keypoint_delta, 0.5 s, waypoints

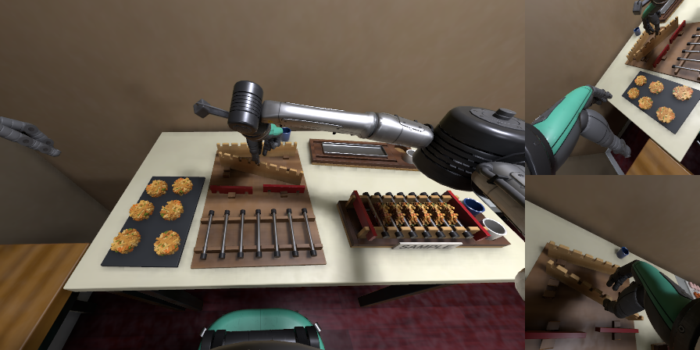R -7 332 377, 0 100 1, 32 -1 95, 24, tips 15 27 124, 23 66 126, 6 66 125, -10 40 66, -21 39 59. L -403 203 190, 0 100 0, -41 0 -91, 96, tips 15 12 123, 21 -106 124, 4 -106 125, -13 -107 122, -28 -104 102. Base. Camera 423, 0 74 67, 100 0 0

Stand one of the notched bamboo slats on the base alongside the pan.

R498539502498499494501499502t501500499i500500500m500500501r500499500l500500500 L500500500 B500500500
